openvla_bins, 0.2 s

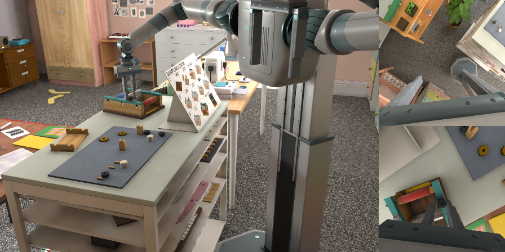R -299 -146 1932, 2 93 37, -85 21 -48, 28. L 187 -135 852, 2 92 38, -45 -33 83, 128. Base. Camera 698, -2 -92 -38

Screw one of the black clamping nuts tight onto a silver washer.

128 128 128 130 207 160 0 128 128 128 128 128 128 255 128 128 128
